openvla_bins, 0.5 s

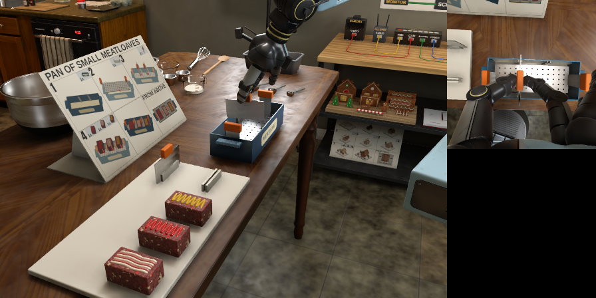R 62 -154 1163, -39 72 58, 41 -42 81, 8, tips 0 -20 176, 30 126 155, 0 11 177, -30 126 155. Camera 562, 0 -89 -46

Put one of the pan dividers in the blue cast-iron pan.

126 146 138 129 127 132 0 128 128 128 128 128 128 128 128 128 128 128 128
